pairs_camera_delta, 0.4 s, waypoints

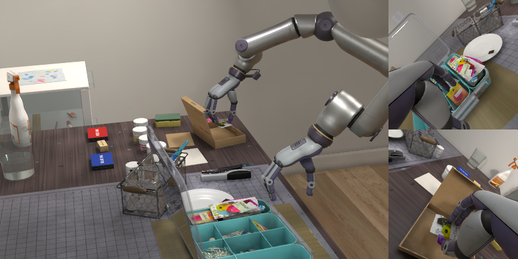R 101 -40 2289, 4 93 35, -93 16 -32, 41, tips 17 23 137, 25 79 138, 6 81 137, -14 75 134. L 242 154 1625, 3 94 33, 100 -3 0, 78, tips 16 -4 137, 27 -98 138, 6 -99 138, -16 -99 134. Camera 873, -4 -93 -36

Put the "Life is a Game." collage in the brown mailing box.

R: position x=-2 y=+11 z=+4 rotation rx=+0.1 ry=+0.0 rz=+0.1 grip=-15 thumb thumb_x=+1 thumb_y=+12 thumb_z=-2 index index_x=-1 index_y=-7 index_z=-1 middle middle_x=+0 middle_y=-3 middle_z=-1 ring ring_x=+0 ring_y=+0 ring_z=+0 | L: position x=+0 y=+0 z=+0 rotation rx=-0.3 ry=+0.4 rz=+0.1 thumb thumb_x=+0 thumb_y=+0 thumb_z=+0 index index_x=+0 index_y=+0 index_z=+0 middle middle_x=+0 middle_y=+0 middle_z=+0 ring ring_x=+0 ring_y=+0 ring_z=+0
